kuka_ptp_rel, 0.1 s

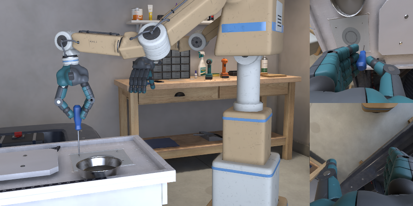R joints 50 12 47 14 -96 -84, 660 -243 187, 0 0 -100, 0 100 0, 156, tips 0 -96 181, 43 93 184, 14 93 184, -14 93 184, -43 93 184. L joints 30 41 62 40 -99 -149, 532 510 182, -5 -6 -100, 77 63 -8, 19, tips 0 27 179, 43 -18 183, 14 -18 183, -14 -18 183, -43 -18 183. Torso joints 687. Camera -326 1503 415, 46 -87 -16, -89 -47 -2

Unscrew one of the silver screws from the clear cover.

R: PTP_REL {A1 0.06, A2 0.00, A3 -0.13, A4 0.00, A5 0.06, A6 -0.01}
L: PTP_REL {A1 -0.94, A2 0.32, A3 1.37, A4 1.13, A5 0.74, A6 12.44}
L: GRIP(4.5)
